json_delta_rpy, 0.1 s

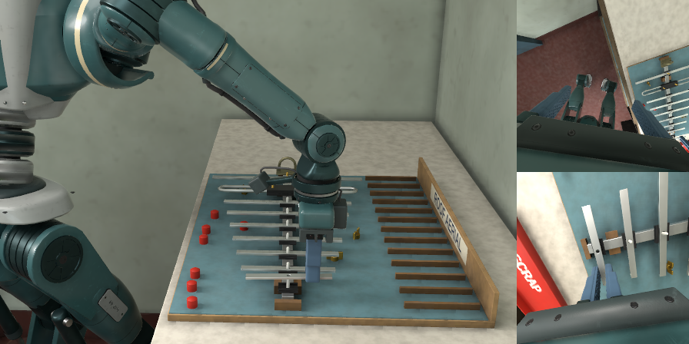R 34 -610 65, -1 1 -100, 84 54 0, 11. L 352 -10 337, 0 0 -100, 0 -100 0, 110. Base. Camera -775 -1076 564, 77 54 -34, 57 -82 0

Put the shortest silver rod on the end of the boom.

{"right": {"position": {"x": -0.6, "y": -0.4, "z": -3.4}, "grip": 0.00}}
